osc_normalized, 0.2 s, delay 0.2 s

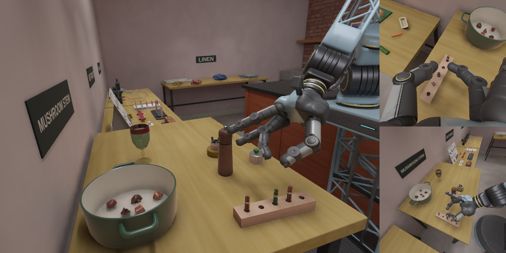R 672 338 152, 68 36 -64, 47 -88 1, 20, tips 0 -23 176, 30 125 157, 0 21 178, -30 125 157. Camera 960 740 384, -20 -93 -32, -97 23 -5

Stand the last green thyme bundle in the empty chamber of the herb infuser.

[-0.004, 0.010, -0.086, -0.004, 0.004, 0.018, 0.73, 0.000, 0.000, 0.000, 0.000, 0.000, 0.000, 0.000, 0.000, 0.000, 0.000, 0.000, 0.000]
